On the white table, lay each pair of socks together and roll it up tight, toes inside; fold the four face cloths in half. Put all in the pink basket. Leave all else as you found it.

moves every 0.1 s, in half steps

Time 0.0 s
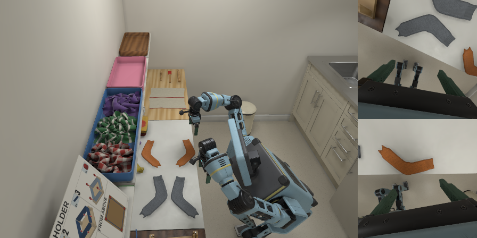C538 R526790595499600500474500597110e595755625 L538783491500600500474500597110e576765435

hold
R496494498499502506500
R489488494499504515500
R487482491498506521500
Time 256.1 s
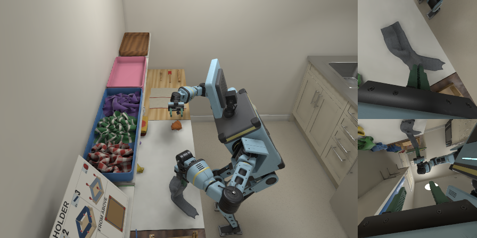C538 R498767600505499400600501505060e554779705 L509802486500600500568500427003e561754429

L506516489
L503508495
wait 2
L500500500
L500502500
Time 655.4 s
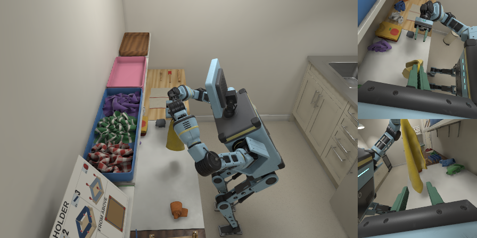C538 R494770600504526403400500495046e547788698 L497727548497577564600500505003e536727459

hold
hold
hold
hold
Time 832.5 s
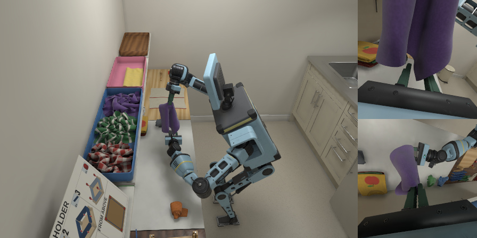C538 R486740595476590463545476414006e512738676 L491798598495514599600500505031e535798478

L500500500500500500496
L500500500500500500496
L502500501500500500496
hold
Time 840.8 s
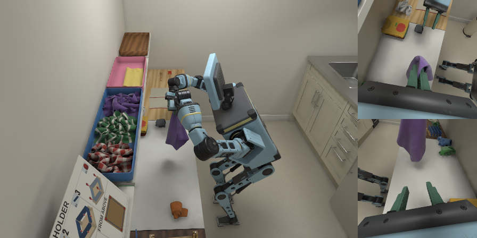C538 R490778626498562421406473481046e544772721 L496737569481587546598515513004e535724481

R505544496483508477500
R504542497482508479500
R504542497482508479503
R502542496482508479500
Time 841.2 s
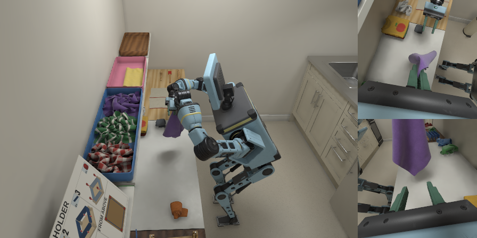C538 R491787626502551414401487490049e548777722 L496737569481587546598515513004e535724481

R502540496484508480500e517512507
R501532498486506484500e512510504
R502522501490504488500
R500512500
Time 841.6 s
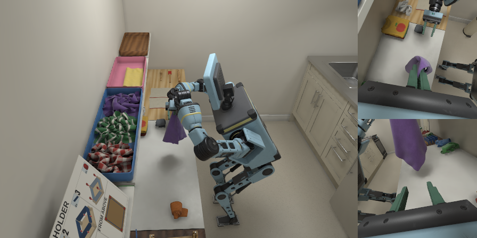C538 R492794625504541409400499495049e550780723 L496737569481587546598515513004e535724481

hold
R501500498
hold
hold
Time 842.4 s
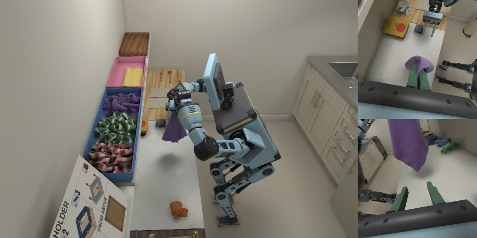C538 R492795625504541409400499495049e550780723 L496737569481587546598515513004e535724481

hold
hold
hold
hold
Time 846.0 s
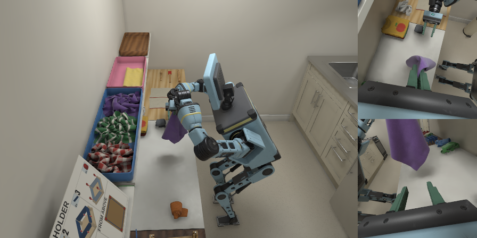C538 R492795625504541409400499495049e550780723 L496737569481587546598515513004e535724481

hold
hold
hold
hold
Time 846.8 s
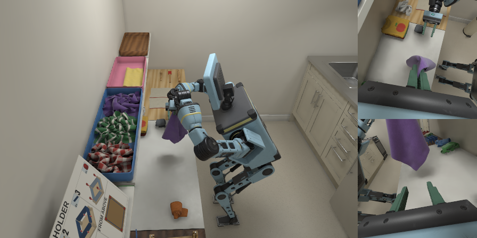C538 R492795625504541409400499495049e550780723 L496737569481587546598515513004e535724481

hold
hold
hold
hold
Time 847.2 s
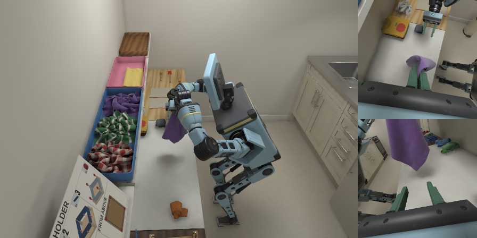C538 R492795625504541409400499495049e550780723 L496737569481587546598515513004e535724481

hold
hold
hold
hold
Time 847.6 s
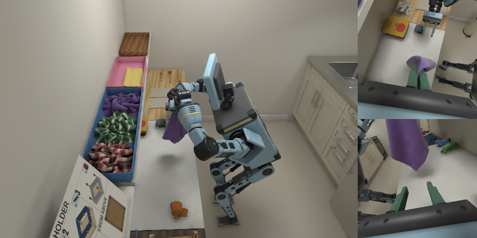C538 R492795625504541409400499495049e550780723 L496737569481587546598515513004e535724481

hold
hold
hold
hold
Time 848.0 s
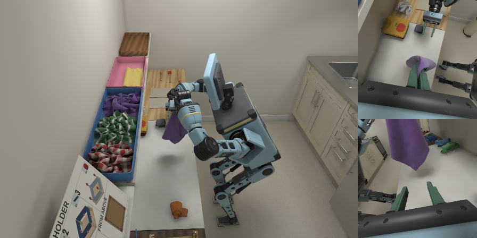C538 R492795625504541409400499495049e550780723 L496737569481587546598515513004e535724481

hold
hold
hold
hold
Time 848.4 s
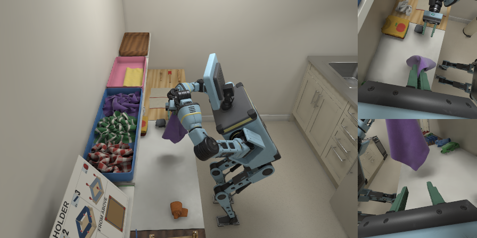C538 R492795625504541409400499495049e550780723 L496737569481587546598515513004e535724481

hold
hold
hold
hold
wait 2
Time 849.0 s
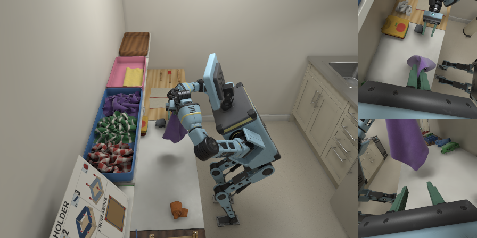C538 R492795625504541409400499495049e550780723 L496737569481587546598515513004e535724481

hold
hold
hold
hold
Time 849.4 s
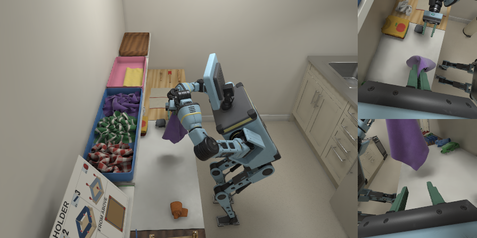C538 R492795625504541409400499495049e550780723 L496737569481587546598515513004e535724481

hold
hold
hold
hold
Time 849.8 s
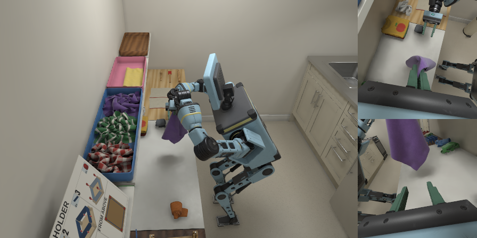C538 R492795625504541409400499495049e550780723 L496737569481587546598515513004e535724481

hold
R501500498 L498500499501494498500
R502500496 L497500501503486495500e497504501
R504500493498500499500 L497498501504480493500e492510502
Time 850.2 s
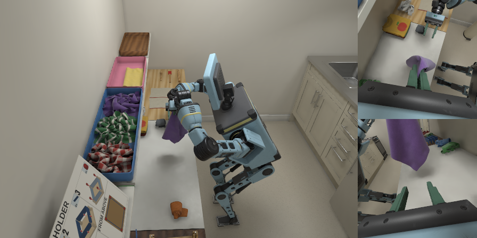C538 R492795624504541409400500495049e550780723 L496737569480587545597513519004e535724481

R505500491 L497498501505476491500
R503502490 L497498501506476489500
R502502492497500501500 L496498498506474489500
R504500493 L496496498504474488500
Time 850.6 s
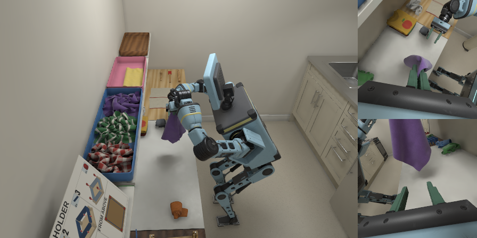C538 R493795623504539408400500495049e550781723 L495737569478587545593504538004e535725481

R505500491498500499500 L497496501504474488500e498500504
R505502491 L497498501506474489500e491510504
R505502491498500499500 L497500501506474489500
R503500490 L497498501506476489500
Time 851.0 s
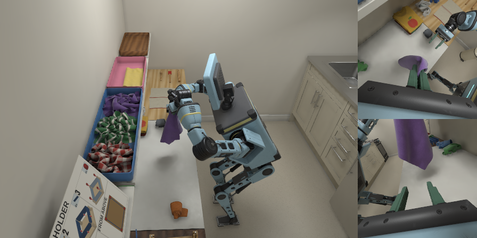C538 R494795621504538408400500495049e550781723 L494736569477587544583495555003e534725482

R503500490497500501500 L497496501506476489500
R504500493 L498498499504474488500
R504502493 L498498499504474488500
R505502491498500499500 L497498501506476489500
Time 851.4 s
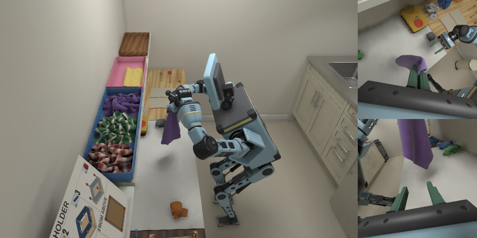C538 R495795619504537407400500495049e550782722 L494736569476587543571486569003e534724483

R505500491 L497498501506476489500e493506505
R503500490 L496498500506474489500
R503500490497500501500 L496498500504474488500
R505502491 L498498499504474488500
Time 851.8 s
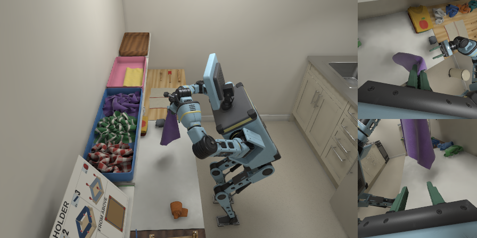C538 R496795617505536407400500495049e549783722 L493735569475588541555478581003e533724483

R504502493 L498498499506474489500
R504500493 L498498499506474489500
R502500492498500499500 L496498500506474489500e494502506
R505500491 L497498501506476489500e489510508
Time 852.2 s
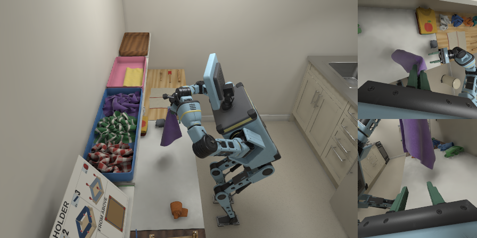C538 R496795615504535406400500495049e549783721 L492735569474588540536470588003e533723484

R505502491498500499500 L497498501504476488500
R505502491 L498498499503474490500
R505500491497500501500 L498498499505474491500
R505500491 L498498499506474489500
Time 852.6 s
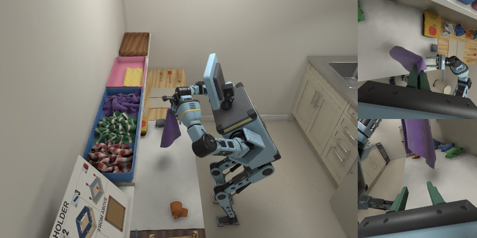C538 R497796613504534406400500495049e549784721 L492735569473589538516465592003e533723485

R502500492498500499500 L496498500506474489500
R502502492498500499500 L497498501506474489500
R503502490 L497498501506474489500
R505500491 L498498499504476488500
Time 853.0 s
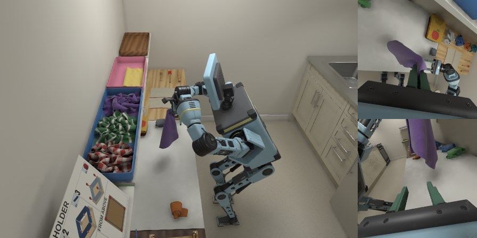C538 R498796611505533406400500495049e548785720 L491734569474589537495461592003e533722486

R504500493497500501500 L498498499504476488500e494502506
R504500493 L498498499506474489500e489508508
R505500491498500499500 L497498501506474489500
R504500493 L497498501504480493500
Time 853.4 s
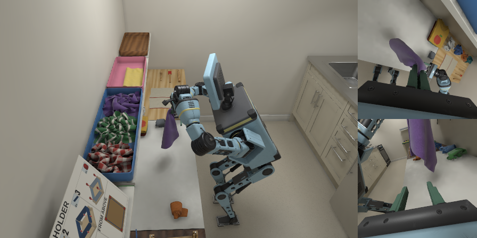C538 R499796609505531405400500495049e548786720 L491734569474590535475459587003e532722487

R502502496 L498498499503488495500
hold
hold
L500500500500498500500
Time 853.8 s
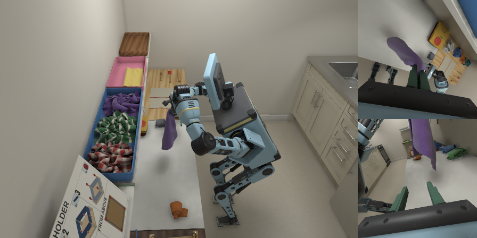C538 R499796609505531405400500495049e548786720 L491734569474590535471458586003e532722488

hold
hold
hold
hold
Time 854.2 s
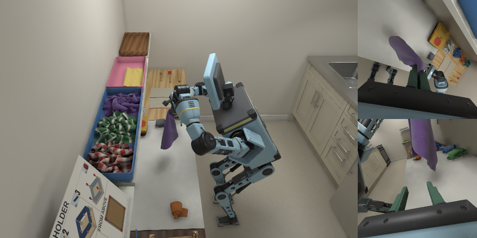C538 R499796609505531405400500495049e548786720 L491734569474590535470458586003e532722488

hold
hold
hold
hold
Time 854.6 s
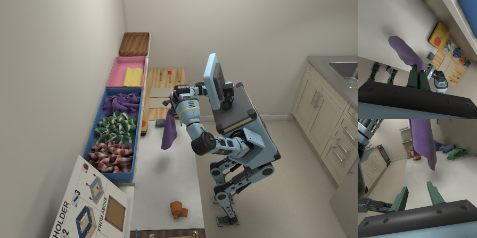C538 R499796609505531405400500495049e548786720 L491734569474590535470458586003e532722488

hold
hold
hold
hold
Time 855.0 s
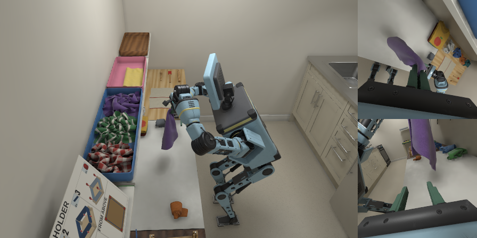C538 R499796609505531405400500495049e548786720 L491734569474590535470458586003e532722488

hold
hold
hold
hold
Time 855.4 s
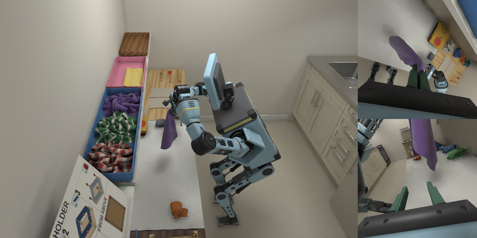C538 R499796609505531405400500495049e548786720 L491734569474590535470458586003e532722488

hold
hold
hold
hold
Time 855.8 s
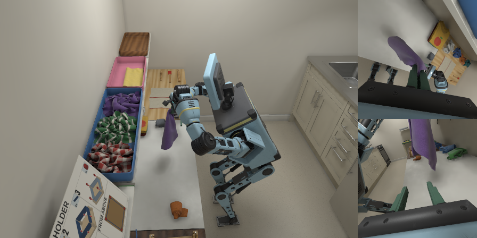C538 R499796609505531405400500495049e548786720 L491734569474590535470458586003e532722488

hold
hold
R501496489500504500500
R501492480497508501497
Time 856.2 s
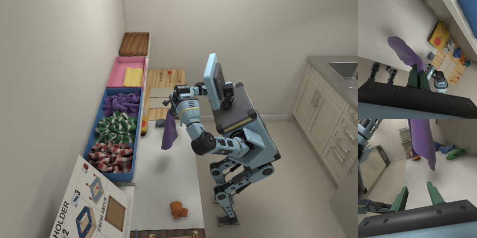C538 R499796608503531405400500497049e548786720 L491734569474590535470458586003e532722488

R503488470497510501500
R503484465497512501497
R503482461497514501500e484484496
R503484461497516501497
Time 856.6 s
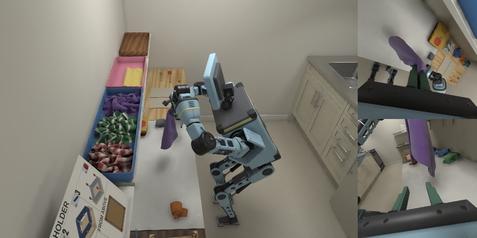C538 R500792600493529404400500507040e545784719 L491734569474590535470458586003e532722488

R504484463497516501500
R504484463498516499497
R504482463498514499500
R505482462497514501497
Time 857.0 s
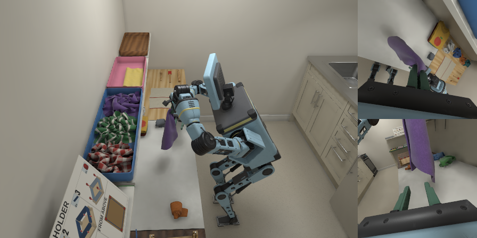C538 R501789592483527405402500518034e540780717 L491734569474590535470458586003e532722488

R505484462497514501500
R505484462497514501497
R502484462497516501500
R501484464497516501500
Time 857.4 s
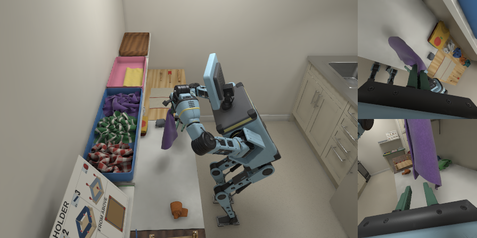C538 R502785583472525407404499528031e534783711 L491734569474590535470458586003e532722488

R501486473498512499500
R501490482498508499500
R500496491
hold
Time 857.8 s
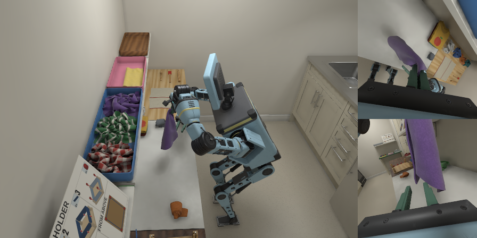C538 R502783580468524408406500533031e531789705 L491734569474590535470458586003e532722488

hold
R498502495
R496502486
R494502481
R494504477
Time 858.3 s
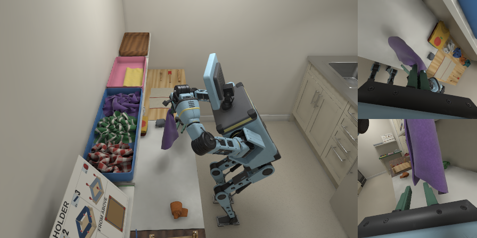C538 R502783578468524408406500533031e529790703 L491734569474590535470458586003e532722488

R494504474
R493504476
R492504477
R493506476
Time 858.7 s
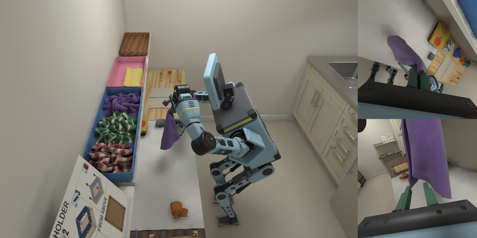C538 R500784572468524408406500533031e525793697 L491734569474590535470458586003e532722488

R491506475
R490506476
R493506483500500500497
R495504488500500500496
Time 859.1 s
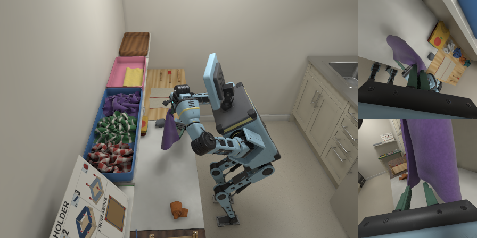C538 R498786567468524408406500533029e523795692 L491734569474590535470458586003e532722488

hold
R499500497500502500503
hold
hold
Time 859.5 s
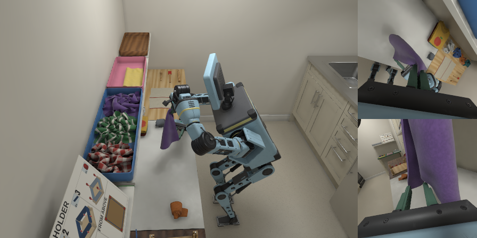C538 R498786566467524409406500534030e523796691 L491734569474590535470458586003e532722488

hold
hold
hold
hold
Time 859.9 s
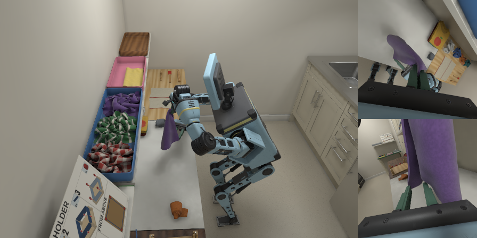C538 R498786566467524409406500534030e523796691 L491734569474590535470458586003e532722488

hold
hold
hold
hold
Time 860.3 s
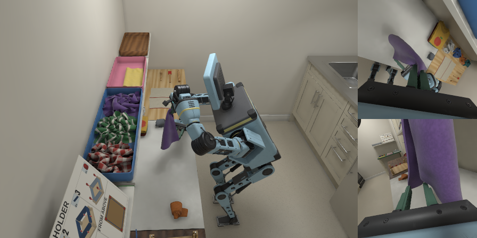C538 R498786566467524409406500534030e523795691 L491734569474590535470458586003e532722488

hold
hold
hold
hold
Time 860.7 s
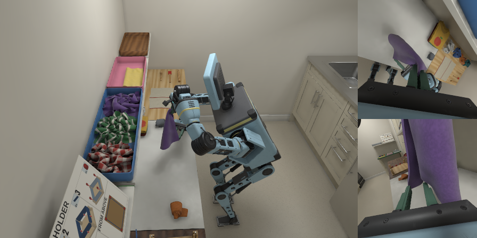C538 R498786566467524409406500534030e523795691 L491734569474590535470458586003e532722488

hold
hold
R500500500500500500496
hold
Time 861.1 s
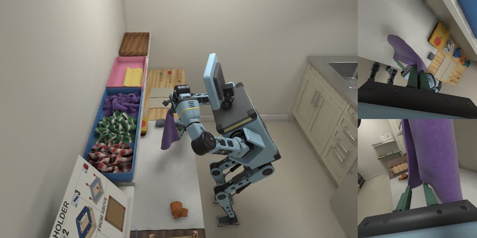C538 R498786566467524409406500534026e523795691 L491734569474590535470458586003e532722488

R500500500500500500496
hold
hold
hold
